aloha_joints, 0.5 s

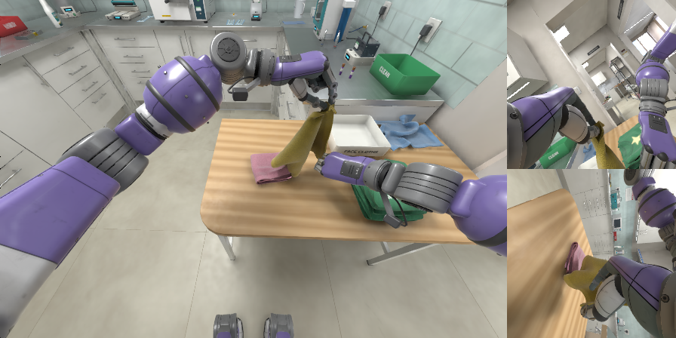R joints 54 79 -53 132 27 -27 -11, 469 -219 925, 70 -16 -69, 27 96 6, 20, tips 15 23 125, 15 71 126, 7 44 74, -10 40 67. L joints 91 15 -55 82 113 -50 -48, 509 -160 1107, -3 -67 -74, 2 74 -67, 0, tips 17 -41 123, 16 -57 125, 6 -45 63, -11 -43 56. Torso joints 433. Base. Head 0 52. Camera 161 0 1309, 62 0 -78, 0 -100 0
[1.595, 0.267, -0.959, 1.438, 1.978, -0.871, -0.842, 0.00, 0.017, -0.041, 0.123, 0.016, -0.057, 0.125, 0.006, -0.045, 0.063, -0.011, -0.043, 0.056, 0.939, 1.379, -0.925, 2.300, 0.478, -0.475, -0.197, 0.20, 0.015, 0.023, 0.125, 0.015, 0.071, 0.126, 0.007, 0.044, 0.074, -0.010, 0.040, 0.067, 0.433, 0.000, 0.000, 0.000, -0.002, 0.902]

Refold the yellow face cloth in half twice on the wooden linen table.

[1.593, 0.266, -0.958, 1.436, 1.979, -0.872, -0.845, 0.00, 0.017, -0.056, 0.117, 0.019, -0.039, 0.118, 0.006, -0.045, 0.063, -0.011, -0.043, 0.055, 1.016, 1.312, -1.037, 2.176, 0.395, -0.340, -0.355, 0.20, 0.015, 0.023, 0.125, 0.015, 0.071, 0.126, 0.007, 0.044, 0.074, -0.010, 0.040, 0.066, 0.433, 0.000, 0.000, 0.000, -0.001, 0.902]
